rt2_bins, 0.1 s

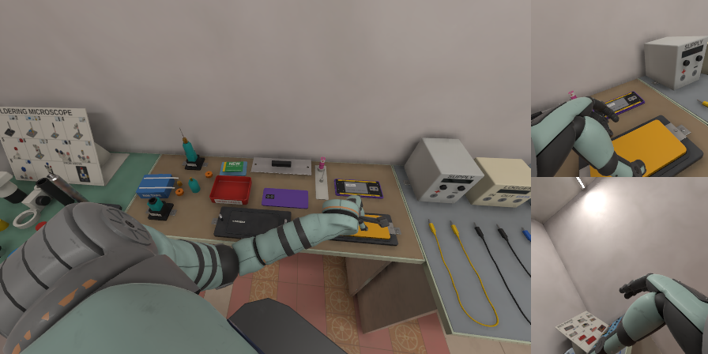R 296 -394 159, 100 5 8, 2 -93 36, 81, tips 13 -10 103, 18 89 104, 3 90 105. L 511 37 92, 27 -46 -85, -87 -50 0, 43, tips 13 -1 101, 13 -78 101, 5 -36 63. Base. Head 37 45. Camera 98 48 659, 50 42 -76, 60 -80 -5

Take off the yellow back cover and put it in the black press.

0 128 128 128 128 128 128 0 128 128 128 128 128 128 128 128 128 129 127 126 128 128 128 115 128 128 128 128 128 128 128 128 128 128 128 128 128 128
